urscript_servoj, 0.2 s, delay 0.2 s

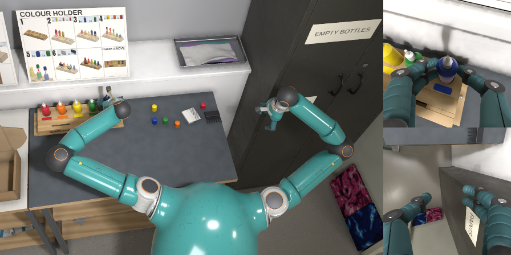R joints 139 85 -57 113 113 -108 54, 451 -220 222, 25 6 -97, 94 22 25, 53, tips 0 -36 145, 12 34 147, -12 34 147. L joints 109 108 -68 124 -122 75 -10, 572 440 90, 65 37 -67, 48 -88 -1, 27, tips 0 23 145, 12 -21 146, -12 -22 147. Torso joints 272. Base. Camera -494 200 1526, 56 -8 -83, 3 -99 11
servoj([2.4302, 1.4799, -0.9872, 1.9755, 1.9779, -1.8830, 0.9354]) # right
rq_move(149) # right
set_thumb([0.000, -0.036, 0.145]) # right
set_index([0.012, 0.034, 0.147]) # right
set_middle([-0.012, 0.034, 0.147]) # right
servoj([1.9035, 1.8910, -1.1796, 2.1700, -2.1320, 1.3133, -0.1759]) # left
rq_move(200) # left
set_thumb([0.000, 0.023, 0.145]) # left
set_index([0.012, -0.021, 0.146]) # left
set_middle([-0.012, -0.022, 0.147]) # left
set_torso([0.272])
set_base([0.000, 0.000, 0.0000])

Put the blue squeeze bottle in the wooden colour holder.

rq_move(147) # right
set_thumb([0.000, -0.035, 0.145]) # right
servoj([1.8812, 1.8883, -1.1895, 2.1797, -2.1574, 1.2975, -0.1509]) # left
rq_move(229) # left
set_thumb([0.000, 0.013, 0.142]) # left
set_index([0.012, -0.014, 0.144]) # left
set_middle([-0.012, -0.012, 0.144]) # left
